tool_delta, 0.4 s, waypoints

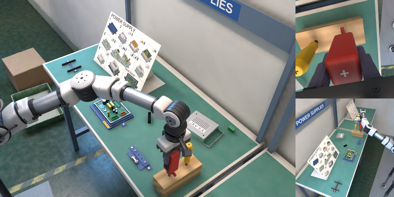R 88 905 632, -1 100 0, -81 -1 -59, 42. Base. Camera 1094, 0 70 72, 100 0 0

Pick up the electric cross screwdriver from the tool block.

R500500469502500501490 B500500500
